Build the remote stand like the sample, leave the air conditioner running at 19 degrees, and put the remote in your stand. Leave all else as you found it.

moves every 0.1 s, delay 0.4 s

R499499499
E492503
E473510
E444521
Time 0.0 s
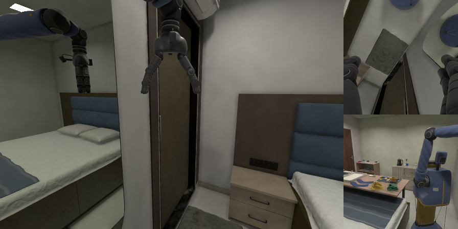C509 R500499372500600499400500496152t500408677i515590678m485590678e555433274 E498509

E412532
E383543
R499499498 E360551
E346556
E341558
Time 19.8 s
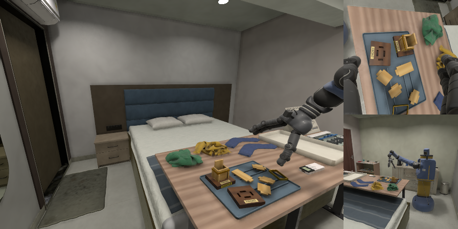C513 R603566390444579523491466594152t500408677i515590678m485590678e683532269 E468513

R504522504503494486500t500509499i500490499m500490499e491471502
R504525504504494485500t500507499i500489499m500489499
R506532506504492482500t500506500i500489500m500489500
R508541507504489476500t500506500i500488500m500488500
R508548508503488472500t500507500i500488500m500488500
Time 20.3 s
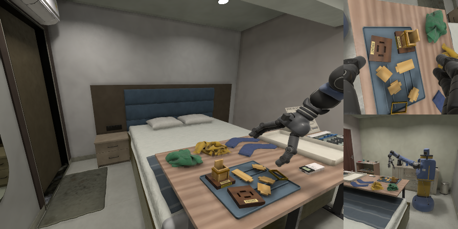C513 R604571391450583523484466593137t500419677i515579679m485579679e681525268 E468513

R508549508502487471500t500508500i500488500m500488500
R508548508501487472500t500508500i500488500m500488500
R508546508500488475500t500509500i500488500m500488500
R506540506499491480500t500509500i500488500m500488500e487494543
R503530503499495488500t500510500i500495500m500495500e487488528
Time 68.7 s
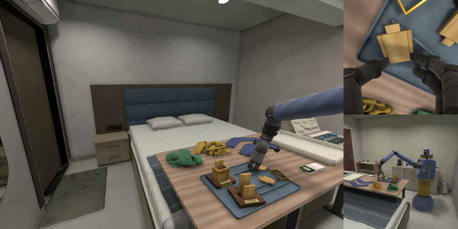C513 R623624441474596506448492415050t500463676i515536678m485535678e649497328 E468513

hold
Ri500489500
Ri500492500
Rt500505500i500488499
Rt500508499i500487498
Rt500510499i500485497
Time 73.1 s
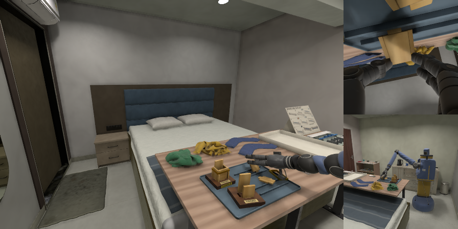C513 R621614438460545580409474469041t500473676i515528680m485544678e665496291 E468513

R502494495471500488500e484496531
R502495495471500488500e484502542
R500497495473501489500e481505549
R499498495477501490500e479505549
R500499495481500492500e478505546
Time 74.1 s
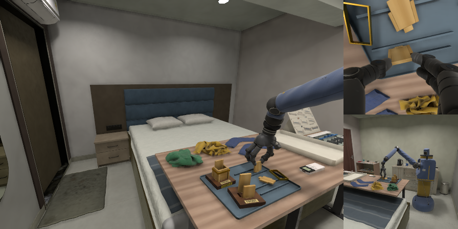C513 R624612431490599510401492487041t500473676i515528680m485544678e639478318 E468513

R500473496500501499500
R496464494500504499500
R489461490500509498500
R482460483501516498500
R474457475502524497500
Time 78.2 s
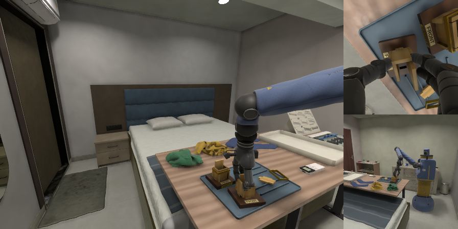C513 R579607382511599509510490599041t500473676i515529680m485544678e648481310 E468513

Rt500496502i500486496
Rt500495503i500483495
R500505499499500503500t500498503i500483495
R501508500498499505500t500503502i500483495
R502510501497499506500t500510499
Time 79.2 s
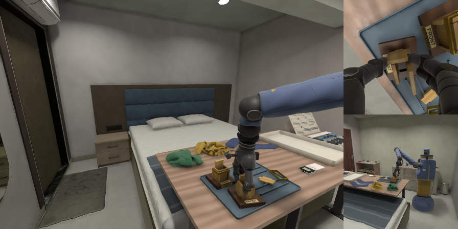C512 R579609383505600507509493599046t500465679i515523677m485544678e652486310 E468513

Rt500514495i500490500
R500513499t500515497i500491501
R499507500t500513500i500492502
R499501500
R499500500
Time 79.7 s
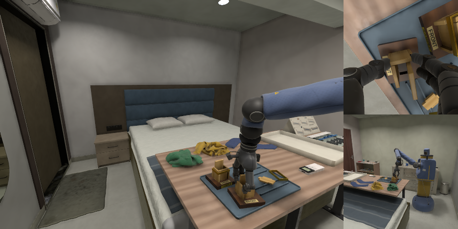C512 R579611384501600506509494599043t500470675i515528678m485544678e655489310 E468513

R499500500t500497500i500492497
Rt500495500i500491496
Rt500494499i500490496
Rt500497500i500487496
Rt500501500i500485495
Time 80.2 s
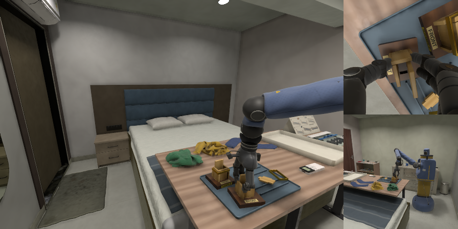C513 R579610383501600506509494599039t500474677i515528681m485544678e654489308 E468513

Rt500494500i500502498m500499500
Rt500491500i500508498
Rt500489499
Rt500493500i500511500
Rt500502500i500508501m500499500
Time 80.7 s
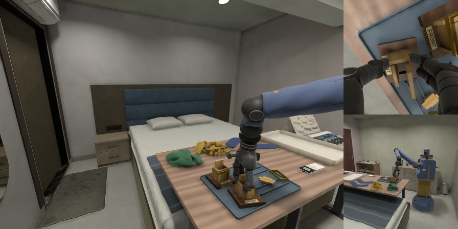C513 R579610383502600505509495599044t500468676i515525679m485544678e654488309 E468513

Rt500506501i500504501
Ri500500501
hold
hold
hold
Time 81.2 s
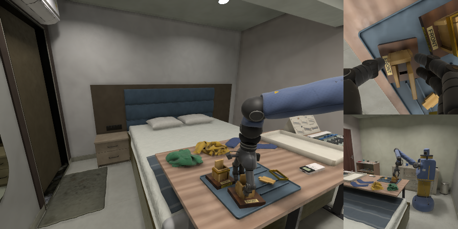C513 R579611383502600505509495599059t500457676i515535677m485543678e654488309 E468513

R499494499t500494500i500505500m500499500
R499488499e499495495
R500478499e497490490
R500471499500499500500e496488487
R500470498500497500500t500499500e496488487
R501474499499495500500e496489490
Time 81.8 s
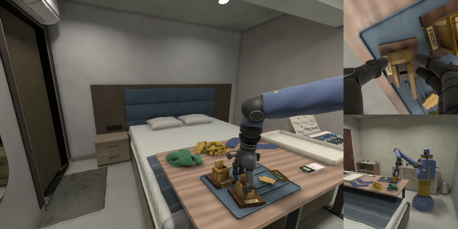C513 R579611383502600505509495599054t500463677i515537678m485543678e654488308 E468513

R503480501499490499500
R505484502499485498500
R508486502498477498500
R510485503497471498500
R512486504496465497500
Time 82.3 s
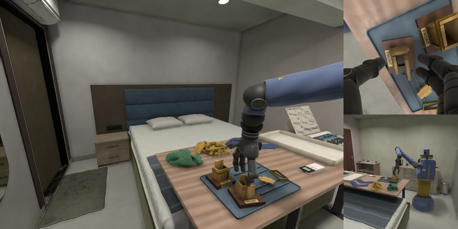C513 R579597383501600505505495600062t500457677i515541678m485542678e651481302 E468513

R513487504496461497500e485483498
R513488504496459498500e484483497
R514489505496459498500
R515491505495458498500
R515492505495458499500
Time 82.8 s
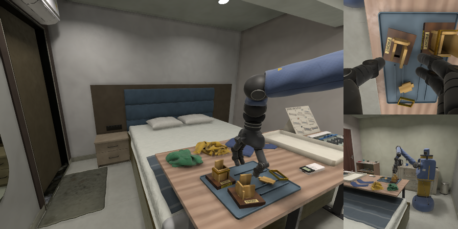C513 R584590385503600502459500591062t500457676i515542678m485542678e646475299 E468513

R514492505495457499500
R514492505495457499500e479484504
R514494504494457500500e477484506
R514495505494457500500e478486507
R514497505493458501500e479488509
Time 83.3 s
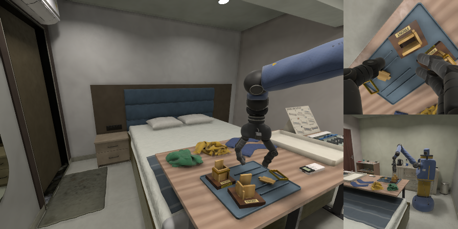C513 R592585388506600496407507537062t500457676i515542678m485542678e638465298 E468513

R515498505493458501500e479488510
R515500504493457502500e479489511
R515501505493456503500e479490512
R515503505492456503500
R515504505492456503500
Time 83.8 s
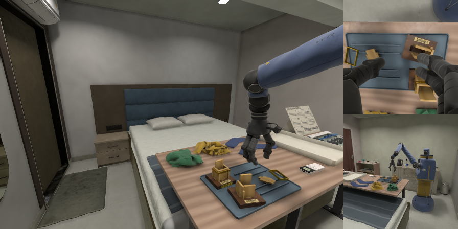C513 R600583392510599491409505458062t500457676i515542678m485542678e626457300 E468513

R514505505492456504500e489500517
R515506505492456505500e494504518
R516509505491456505500e494505520
R515510505491456505500e491505521
R514511505491457506500e491505522
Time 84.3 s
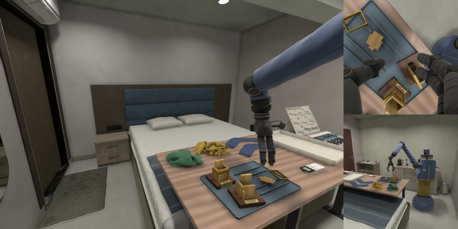C513 R608585395513598485468490406062t500457676i515542678m485542678e613451305 E468513

R515512505490457506500e490506522
R515513505490456507500e490507524
R515515505489456508500e490508525
R515516505489456508500e489508526
R515518505489456509500e490510527
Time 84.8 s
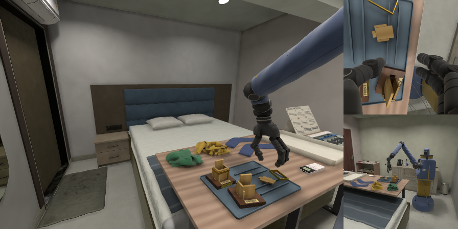C513 R616590398516597480548475416062t500457676i515542678m485542678e608452314 E468513

R515518505490460508500e505516524
R513517504491465507500e522524519
R511517502492472507500e530527516
R508516501494479505500e529527514
R504514501496485503500e525524512
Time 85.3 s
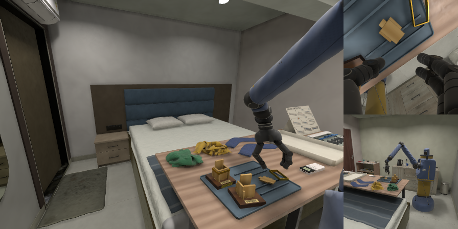C513 R625599402520595475596476484062t500457676i515542678m485542678e602455325 E468513

R502513500498490502500e516520512
R501515500499495501500e508515512
R500516499e506514513
R499513499
R500508499
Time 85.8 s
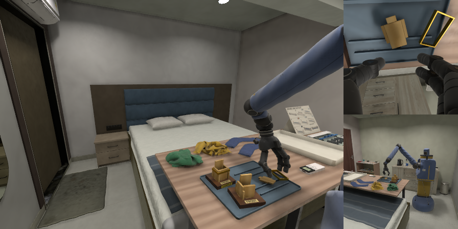C513 R630608403521594472594488531062t500457676i515542678m485542678e614466332 E468513

R500503498
hold
hold
hold
R500500497506504503500t500503500i500496500m500497500e512501488
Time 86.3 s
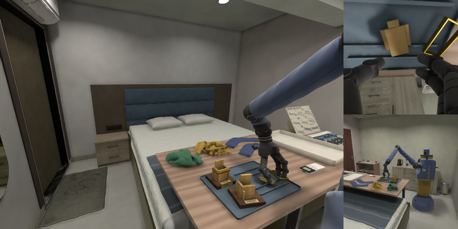C513 R630616404522593472592490538062t500457676i515542678m485542678e618471335 E468513

R500501496511507506500t500505500i500495500m500495500e524499473
R500501495511507506500t500504500e532505472
R499504496508505504500m500498500e532513481
R498508498t500507499i500494499m500495499e522515494
R499509500501501501500t500501500i500499500m500499500e511512503
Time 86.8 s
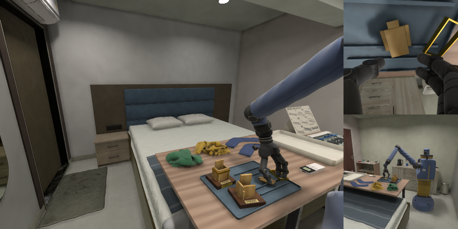C513 R631617403520595474593490535061t500458677i515541678m485542678e620470332 E468513

R500508500t500499500
R500505498i500502500
R497502497
R495500496
R494500496
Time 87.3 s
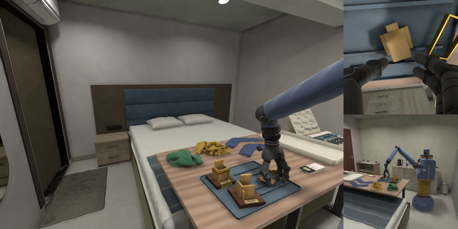C513 R630621403512598484596493527048t500465676i515535678m485536678e631474324 E468513

R494499497
R499498499
R503498500
R503498500
hold
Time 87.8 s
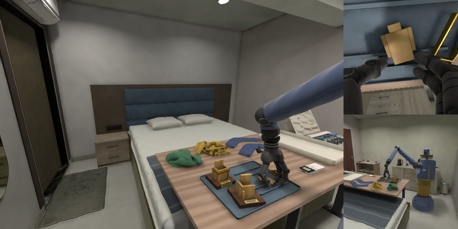C513 R628624402512598484596493527052t500462676i515536678m485537678e632474324 E468513

hold
hold
R499499499500502500500
R498499499500503501500
R498499499500502501500
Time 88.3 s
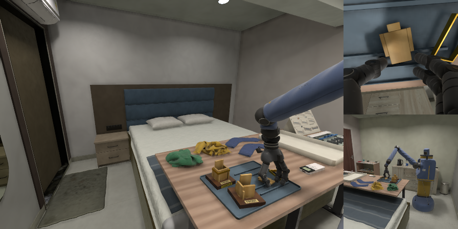C513 R629624403512598484596493527052t500462676i515536678m485537678e632475324 E468513

hold
hold
Rt500510500i500489500m500508500
hold
Ri500489500
Ri500489500
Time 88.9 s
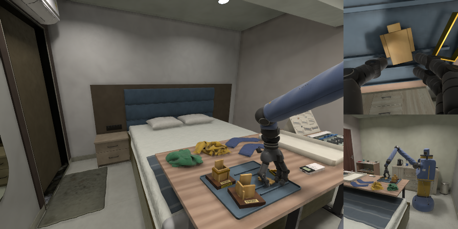C513 R628624403510598484597494524052t500462676i515536678m485537678e633475324 E468513

Rt500504500i500489500
Rt500506500i500488499
Rt500508499i500485496
Rt500509498i500483494
Rt500510497
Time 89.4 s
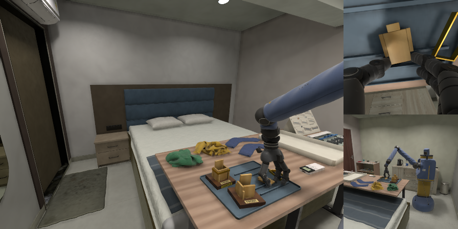C513 R628624403510598484597494524044t500470677i515528679m485544678e633475324 E468513

Rt500511496i500483495
Rt500512495i500483495
Rt500513494
R499499499t500513494
R499496499
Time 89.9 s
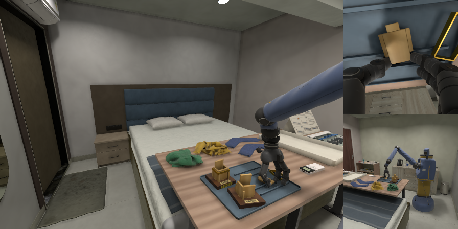C513 R628624403511598484597493524042t500471677i515527680m485544678e633475324 E468513

R499492499
R499488499501502501500
R499487499502504500500
R500490498504510500500
R499493499507517501500
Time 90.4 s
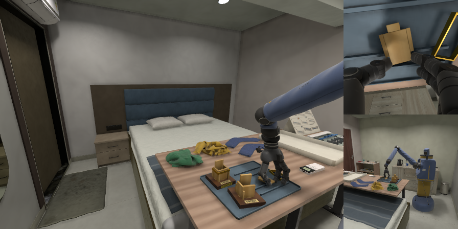C513 R628623403510598484597494524041t500473675i515528680m485544678e633475324 E468513

R498495499510525502500e522508478
R497494499511531503500e526511472
R497493499511534505500e532517468
R497494499511534506500
R498494499511534507500
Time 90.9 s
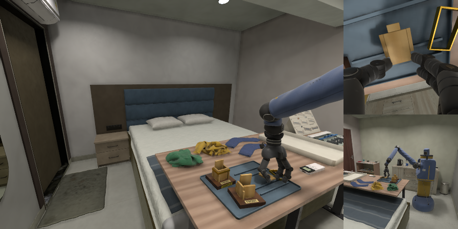C513 R628619403507599490600494504041t500473675i515528680m485544678e637475317 E468513

R497495499510535509500
R497494499510535510500
R497494499509535511500
R497493499508536514500
R497494499508536516500
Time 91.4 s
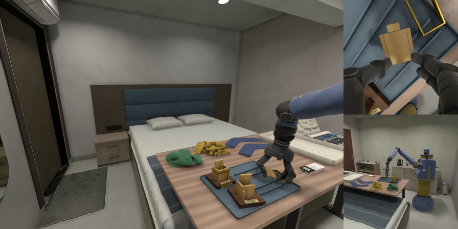C513 R626616404496599509582508444041t500473675i515528680m485544678e652482299 E468513

R498494499507536517500
R497494499506536519500
R497494499505536522500
R497494499505537525500
R497494500504537527500
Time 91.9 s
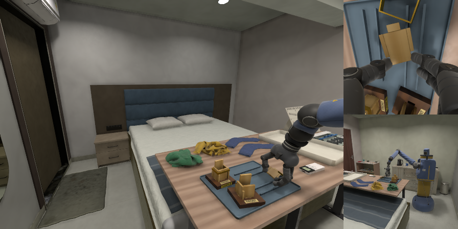C513 R624614405485594530525533409041t500473675i515528680m485544678e667495280 E468513

R496494500503536529500
R496495500502535532500
R496495499501534533500
R497495500500531533500
R496495500500525531500
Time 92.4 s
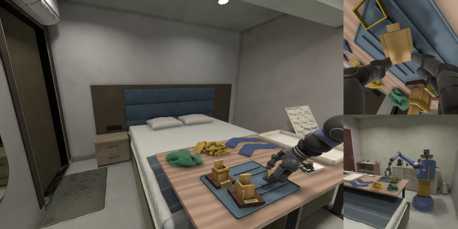C513 R622611406474582551447533421041t500473675i515528680m485544678e677512261 E468513

R497496500500519525500
R498498500500513517500
R498500500500507510500
R498502500500503504500
R499502500500501501500
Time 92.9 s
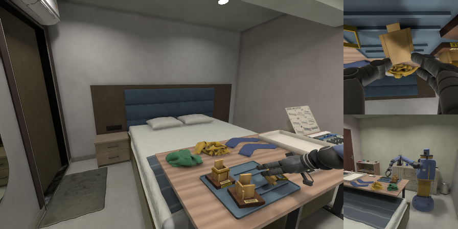C513 R620609407465564569407487465041t500473675i515528680m485544678e683533245 E468513

R499502500
hold
hold
hold
hold
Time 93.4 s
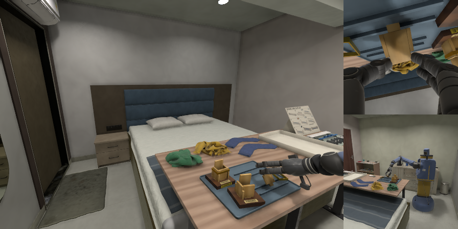C513 R619609407464559572407475474041t500473675i515528680m485544678e684540241 E468513

hold
R498499501
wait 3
R497503502498499500500
R496508505496498501500
R497509504497498501500
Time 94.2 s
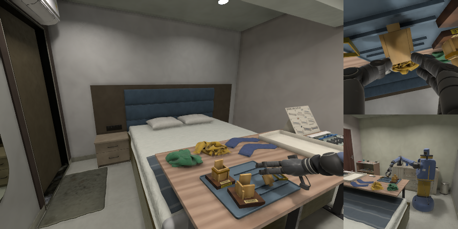C513 R619610407464559572407475474041t500473675i515528680m485544678e684540242 E468513

R499508500
R500504498
R500500497499500499500
R500497497493500497500e499489512
R500495497487500494500
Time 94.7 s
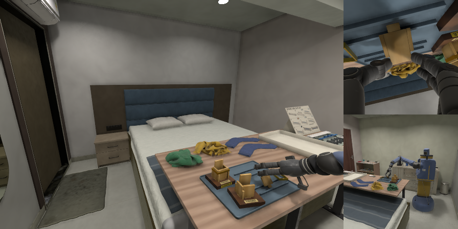C513 R618613408462561569408473473041t500473675i515528680m485544678e684540245 E468513

R499494497483499493500
R499493496480499492500e493467544
R500494496479500491500e494476549
R500495496479500491500e493479552
R500496495480500491500
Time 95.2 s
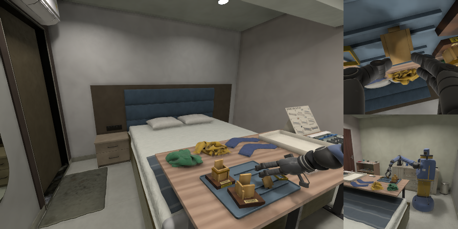C513 R619613407465569563406474475041t500473675i515528680m485544678e683535250 E468513

R500497495481499491500
R500497495482500492500
R500498495482500493500
R500499495484500493500
R500500496485500493500
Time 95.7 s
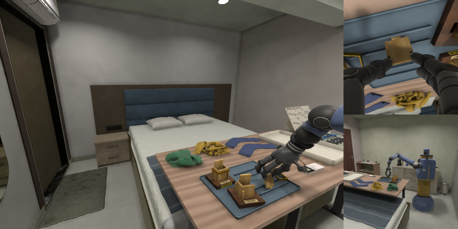C513 R620612403478593530403483483041t500473675i515528680m485544678e679520272 E468513

R501500495486500494500
R501500495486500494500
R500496496490500496500
R499492498495500498500e490489514
R498484497499496500500e488477502
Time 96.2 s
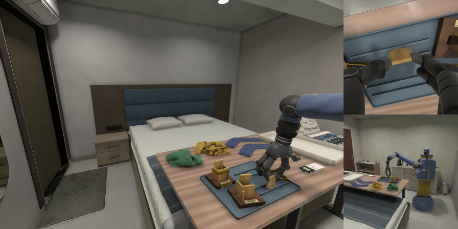C513 R622612400491600502401491487041t500473675i515528680m485544678e672512296 E468513

R494478496500490501500e484468497
R484480492501476503500e486472495
R474487488502460505500
R468492486503451506500
R466493485504448507500
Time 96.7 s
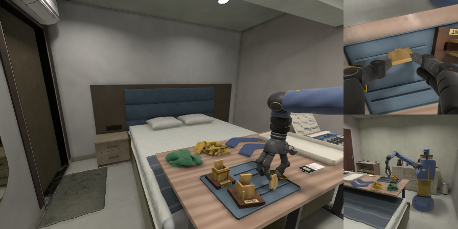C513 R621608398495599490402494483041t500473675i515528680m485544678e665505306 E468513

R466494484504447508500
R466495484504450508500
R469498487503462506500e495491498
R476503492502479503500e490485500
R483504495501492502500e492489502
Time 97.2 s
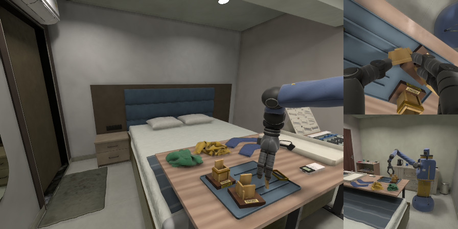C513 R607602392493599490444488418041t500473675i515528680m485544678e660494303 E468513

R490503497500498501500e499498502
R496501498e502503502
Re502503501
hold
R499498499501500501500
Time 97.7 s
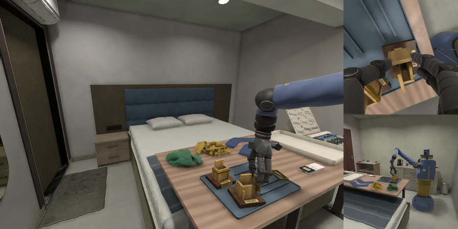C513 R594603387491599490490489401041t500473675i515528680m485544678e656488303 E468513

hold
hold
hold
hold
hold
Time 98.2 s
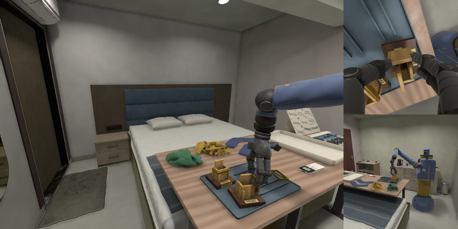C513 R593604387490599490490489401041t500473675i515528680m485544678e656488302 E468513

R501498498
hold
R500498498
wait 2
R496500498498500500500
R492501497496500501500
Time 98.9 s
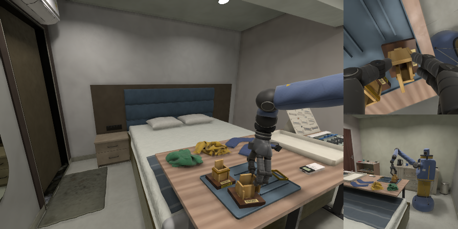C513 R594604387490599491490489401041t500473675i515528680m485544678e656488302 E468513

R492502498496500501500
R495502498497500501500
R497503498
R499503499
R500503499
R500503499
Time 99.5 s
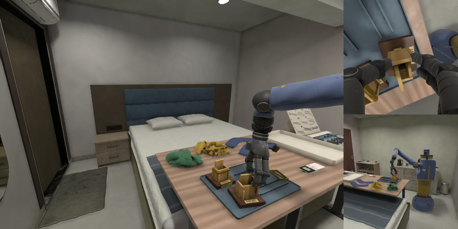C513 R591605386489598486490485402041t500473675i515528680m485544678e655489305 E468513

R499504499
R499504499
R500503499
hold
hold
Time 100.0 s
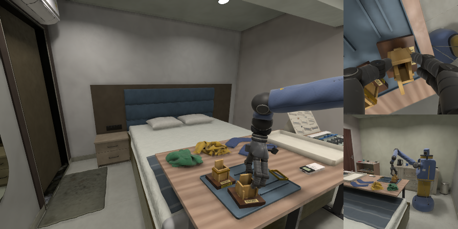C513 R591607386488598485490484402041t500473675i515528680m485544678e655490307 E468513

hold
R498502497503500497500
R497504496506499494500
R497506495506499493500
R498507496506499494500
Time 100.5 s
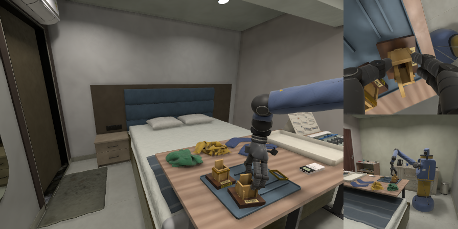C513 R591609386488598485490484402041t500473675i515529680m485544678e656491308 E468513

R498509497504500496500t500499503i500492498
R499511498t500498504i500488496
R499513498t500501504i500484495
R500515498t500503504i500483495
Rt500504503i500484495
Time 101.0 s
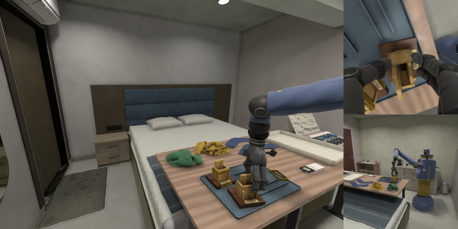C513 R590610386498600494490494401041t500473675i515528679m485544678e655489307 E468513

R500514498t500506501
R500509498
R500503497
R499501497
R499500497t500501497i500492499
